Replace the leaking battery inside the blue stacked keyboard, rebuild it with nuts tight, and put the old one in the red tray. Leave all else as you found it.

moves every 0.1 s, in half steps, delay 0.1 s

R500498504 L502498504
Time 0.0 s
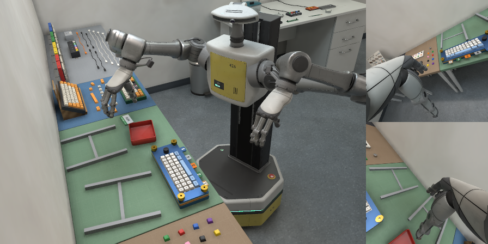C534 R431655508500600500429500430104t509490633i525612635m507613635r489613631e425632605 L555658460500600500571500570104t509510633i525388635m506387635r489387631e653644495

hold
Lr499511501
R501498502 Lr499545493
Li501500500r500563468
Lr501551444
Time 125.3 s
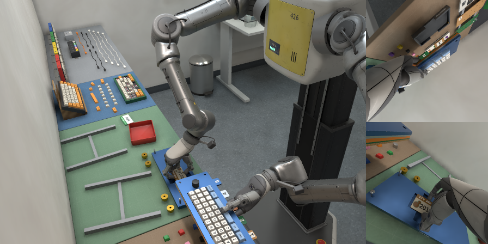C534 R480706464500600500407500464024t515523622i517578623m507548570r489545562e478591525 L514666399419450469546413519032t526414618i533370624m506361631r479369625e607619370

Rt500501500i500499500
Rt500499500i500501500
hold
Rt500499500i500501500
R501498503t499496501i499505501m500499505r500499504
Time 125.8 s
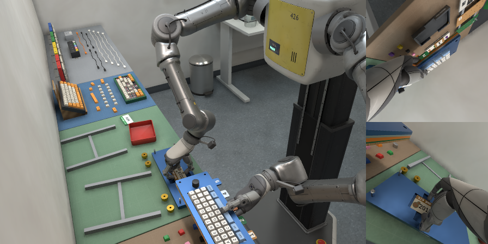C534 R481706464500600500407500465025t515522622i517578623m507548570r489545562e478591525 L514666399419450469546413519032t526414618i533370624m506361631r478369626e607619370

Rm500499507r500499506
Rm500499508r500499506
Rm500500505r500499505 Lr502509504
R502498501m500500503
R503500499 Lt505480478
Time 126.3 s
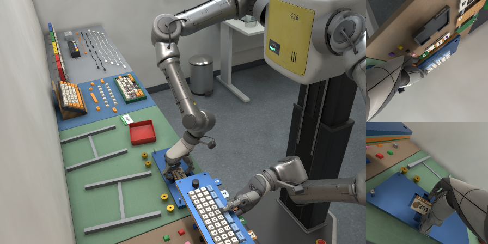C534 R480706464500600500407500465031t514518623i516583624m507547578r489544569e478591525 L514666399419450469546413519032t526414618i533370624m506361631r479369626e607619370

R503504499m500500501r500500501 Lr502509505
R503506499
R504508502
R503506503
Lr502509504
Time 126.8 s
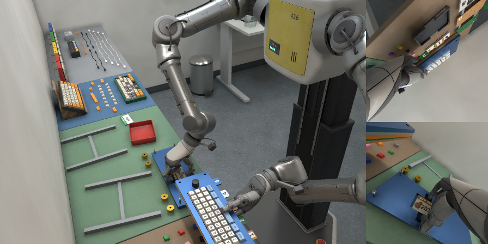C534 R481708463500600500407500464031t514518623i516583624m507547580r489543571e479592524 L514666399419450469546413519032t526414617i533370624m506361631r479369626e607619370

hold
R501500503 Lt505480479
hold
Rt500501499i500499499
R503500503t501504499i501496499
Ri501496499
Rt501504500i501495500
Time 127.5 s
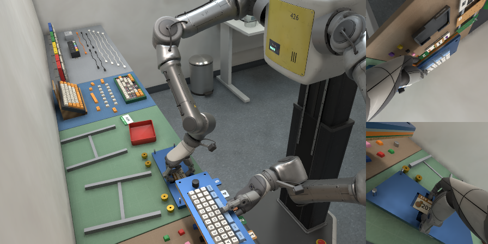C534 R481708463500600500407500465027t515520622i517581623m507547580r489543571e479593524 L514666399419450469546413519032t526414618i533370624m506361631r479369626e607619370

Rt500499501i500499500
Rt500502500i500496499m500500498r500500499
Rt500503499m500500496r500500497 Lt505480479
R501492503t500505499i500494499
R501484503t500505499i501494499m500500497r500500497
R501478503t500505499m500500497r500500497
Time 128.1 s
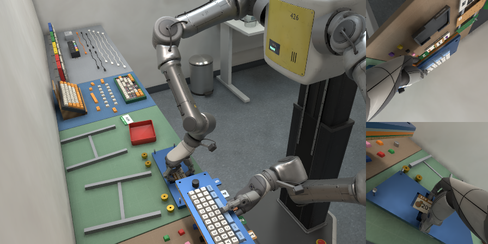C534 R481708463500600500407500464025t515521622i517579623m507547576r489544569e479592524 L514666399419450469546413519032t526414618i533370624m506361631r479369626e607619370

R501476503t500505499m500500497r500500497
R501476503t500505499m500500497r500500497
R501478503m500500497r500501497
R503486503
Rm500501498r500501498 Lr502508503
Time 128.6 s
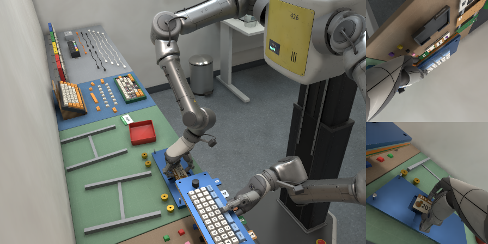C534 R481703463500600500407500465025t515521622i517578624m507547572r489544564e478588525 L514666399419450469546413519032t526414618i533370624m506361631r479369626e607619370

Li497523509
hold
Lt505481480
R501496503 Lr501509504
R501490503
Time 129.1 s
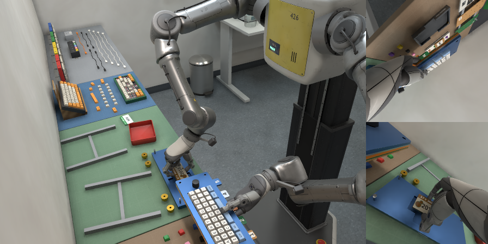C534 R481702463500600500407500465026t515521622i517578624m507548570r489545562e478588525 L514666399419450469546413519032t526414618i533370624m506361631r479369625e607619370

R500482504 Lr501509505
R498472510500504500500
R495464517500508500500 Lr502509505
R484464533500520500500
R476470548500532500500
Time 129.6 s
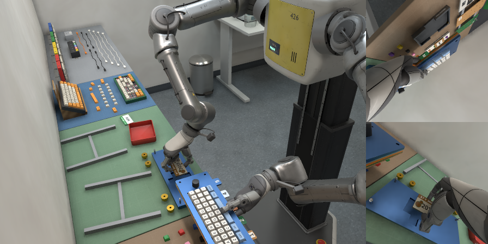C534 R480697465500600500405500468026t515521622i517578624m507548570r489545562e477584526 L514666399419450469546413519032t526414618i533370624m506361631r479369626e607619370

R464480567500546500500
R458490582500554500500
R454496591500560500500
R452498595500564500500
R450498594500564500500
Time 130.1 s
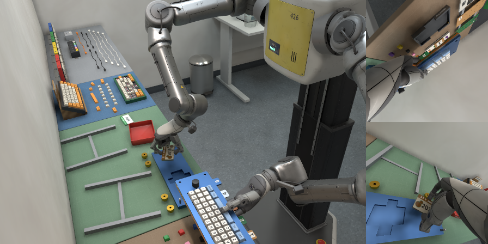C534 R469693484500600499401500512026t515521622i517578624m507548570r489545562e473582537 L514666399419450469546413519032t526414618i533370624m506361631r479369626e607619370

R450500594503564499500
R450500594503564499500 Lr502508504
R451498592500564500500
R453498593500562500500
R451498592500562500500
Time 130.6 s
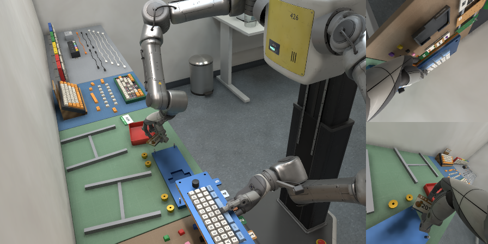C534 R456693507500600499423501564026t515521622i517578624m507548570r489545562e469585552 L514666399419450469546413518032t526414618i533370624m506361631r479369626e607619370

R452502591502560501500
R453504589502556501500
R459510585500548500500 L501494503t505481481
R462514577500542500500
R467518564500532500500
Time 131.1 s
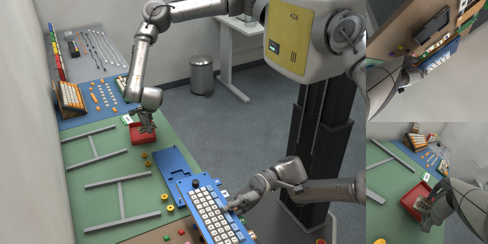C534 R444695529500600500463500593026t515521622i517578624m507548570r489545562e468588567 L514666399419450469546413519032t526414618i533370625m506361631r479369626e607619370

R474518552500524500500
R483514536499514502500 L501494503t505481480
R490508524499508502500 Lr502509503
R497502512500504500500
Lt505480479
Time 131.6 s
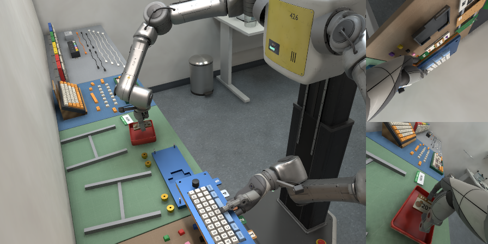C534 R439699539500600500479500598026t515521622i517578624m507548570r489545562e469592573 L514666399419450469546413519032t526414618i533370624m506361631r479369625e607619370

R501498503
Li497523508
R501500503 Lr502508505
R502506501
R502516501 Lr502509505
R502530501
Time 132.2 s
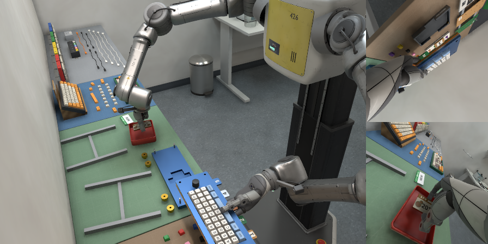C534 R439700539500600500479500598026t515521622i517578624m507548570r489545562e469593573 L514666399419450469546413519032t526414618i533370624m506361631r479369626e607619370

R501538503 Lt505480478
R501536503
R501528503 Li497522508
R503518503
R503508503
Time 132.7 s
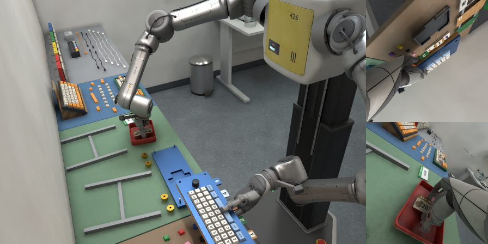C534 R439709539500600500479500598026t515521622i517578624m507548570r489545562e470599570 L514666399419450469546413519032t526414617i533370624m506361631r479369626e607619370

hold
hold
hold
R501500503t500503500i500497499 Lt505480479
Rt500501500i500499500 Li498523509
Rt500499500i500501500
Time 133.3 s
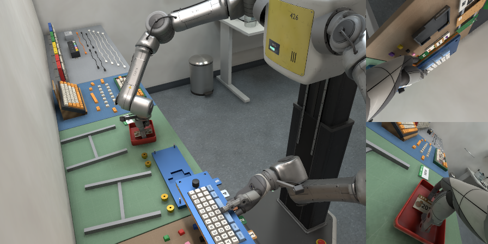C534 R439710539500600500479500598026t515521622i517578623m507548570r489545562e470600570 L514666399419450469546413519032t526414617i533370624m506361631r479369626e607619370

R501498503
R501490503t500499500i500502500 Lt505480479
R501478503t500499500
R501462503t499497502i499504501m500500501r500500501
R500450506500496500500t500498501m500499505r500499505
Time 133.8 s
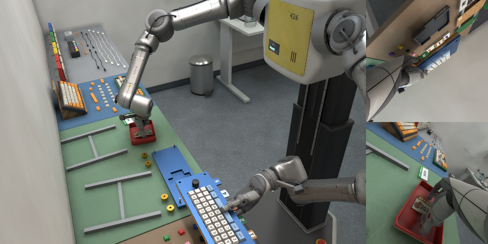C534 R439707539500600500479500598029t514519622i517580623m507548570r489545562e470599570 L514666399419450469546413519032t526414618i533370624m506361631r479369626e607619370

R495452513500482500500m500499507r500499506
R489462521500466500500m500500506r500499506 Lr501509504
R482478534500448500500m500500505r500500504
R472488541500432500500r500500503e500458541
R469496548500424500500m500500502e504460549 Li497522509
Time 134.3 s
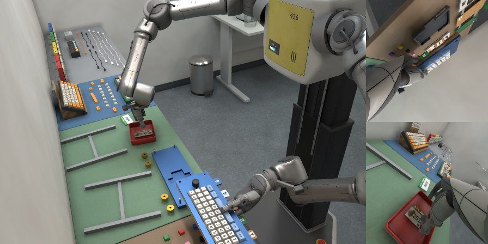C534 R435698544500600500452500588032t514517623i516583624m507547579r489544570e469588577 L514666399419450469546413519032t526414618i533370624m506361631r479369626e607619370

R468496547500420500500e508462555
R469498550499420502500 Lt505480480
R469498550499420502500
R469500550499420502500
R468498547497420501500 Li497523508
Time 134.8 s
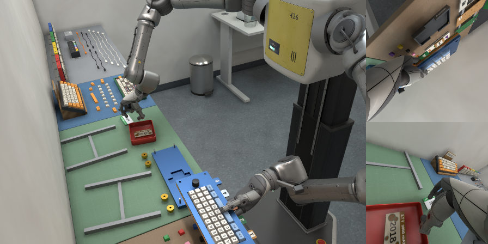C534 R427698555500600500406500535032t514517623i516583624m507547580r489544571e471579592 L514666399419450469546413519032t526414618i533370624m506361631r478369626e607619370

R469498550498420499500 Lt505481480
R469498550500420500500e520496551
R471502544499426502500e517508542 Li498522508r502508504
R475508539497438501500e506508511 Lt505480479
R480516528497458501500 Lt505480478
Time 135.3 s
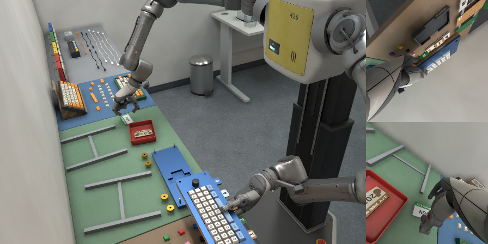C534 R419699566500600501405501468032t514517623i516583624m507547580r489544571e477575606 L514666399419450469546413519032t526414618i533370624m506361631r479369626e607619370

R488524514497476501500
R496522505497490501500
R501516503 Lt505479478
R503508503 Lt506479477
hold
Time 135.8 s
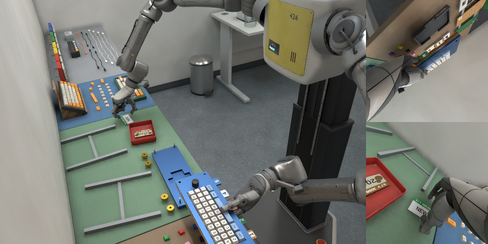C534 R416704569500600499412500453032t514517623i516583624m507547580r489544571e476580604 L514666399419450469546413519032t526414618i533370624m506361631r479369626e607619370

R504498502
hold
R503500499
R503506499
R504512500502500501500
R504518502 Lt505479478
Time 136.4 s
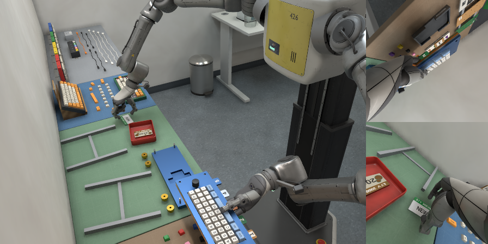C534 R416705569500600499412500453032t514517623i516583624m507547580r489544571e476581605 L514666399419450469546413519032t526414617i533370624m506361631r479369626e607619370

R504520502
R504520502
R503516499
R502512501
R504506502
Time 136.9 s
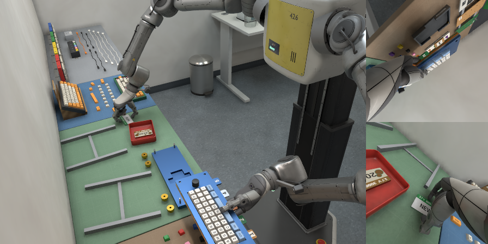C534 R416710569500600500412500453032t514517623i516583624m507547580r489544571e476586604 L514666399419450469546413519032t526414618i533370624m506361631r479369626e607619370

R504504502i500501501
R504504502t500500501 Lt506479477r501509504
Ri500501501
hold
Rt500502499i500499499
Rt501505499i501495499 Lt506479476r502509504
